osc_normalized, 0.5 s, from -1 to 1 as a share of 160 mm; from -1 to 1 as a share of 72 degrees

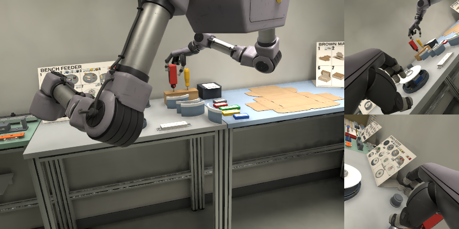R 539 -334 227, 26 22 -94, 92 24 31, 50, tips 15 15 124, 23 79 126, 5 80 125, -11 40 66, -27 38 60. L 430 221 176, 24 -50 -83, -36 75 -56, 40, tips 14 -20 124, 23 -74 125, 5 -74 125, -11 -40 66, -27 -38 59. Base. Camera -403 731 503, 63 -70 -34, -75 -66 -6

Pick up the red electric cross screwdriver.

[0.371, -0.381, 0.165, -0.034, 0.132, -0.342, -0.15, 0.000, -0.014, 0.000, 0.000, 0.014, 0.000, 0.000, 0.014, 0.000, 0.000, 0.000, 0.000, 0.000, 0.000, 0.000, 0.000, 0.000, 0.000, 0.000, 0.000, 0.000, 0.17, 0.000, 0.000, 0.000, 0.000, 0.000, 0.000, 0.000, 0.000, 0.000, 0.000, 0.000, 0.000, 0.000, 0.000, 0.000, 0.000, 0.000, 0.000]
